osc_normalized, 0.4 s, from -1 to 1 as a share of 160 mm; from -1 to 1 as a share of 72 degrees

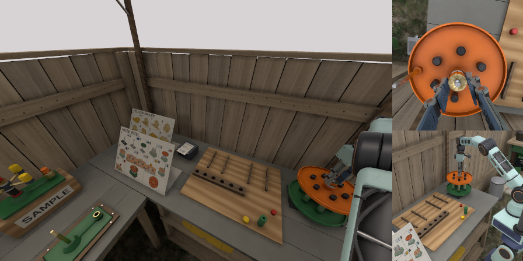R 657 -65 212, 0 0 -100, -60 80 0, 37. Base. Camera -12 191 727, 64 52 -57, 63 -77 0

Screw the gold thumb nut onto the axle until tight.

[0.000, 0.001, -0.003, 0.000, 0.000, -0.092, 0.32, 0.000, 0.000, 0.000]
